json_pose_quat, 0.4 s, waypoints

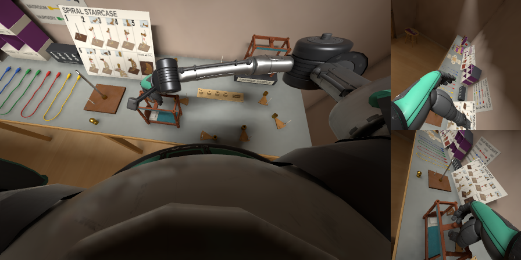R 375 100 175, 4 2 -100, 80 60 4, 24, tips 15 28 124, 23 68 125, 6 67 125, -10 40 66, -22 39 60. L 410 406 686, 89 0 -46, 13 -95 27, 96, tips 15 12 123, 21 -106 124, 4 -106 125, -13 -107 122, -28 -104 102. Base. Head -8 68. Camera 59 -8 603, 37 -5 -93, -14 -99 0
{"right": {"position": [0.375, 0.100, 0.175], "rotation": [0.012, 0.444, 0.896, 0.017], "gripper": 0.024, "thumb": [0.015, 0.028, 0.124], "index": [0.023, 0.068, 0.125], "middle": [0.006, 0.067, 0.125], "ring": [-0.010, 0.040, 0.066], "little": [-0.022, 0.039, 0.060]}, "left": {"position": [0.410, 0.406, 0.686], "rotation": [0.082, 0.843, 0.129, 0.516], "gripper": 0.096, "thumb": [0.015, 0.012, 0.123], "index": [0.021, -0.106, 0.124], "middle": [0.004, -0.106, 0.125], "ring": [-0.013, -0.107, 0.122], "little": [-0.028, -0.104, 0.102]}, "base": [0.000, 0.000, 0.000], "head": [-0.142, 1.185]}

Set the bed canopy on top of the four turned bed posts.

{"right": {"position": [0.374, 0.100, 0.191], "gripper": 0.026, "thumb": [0.015, 0.026, 0.124]}}
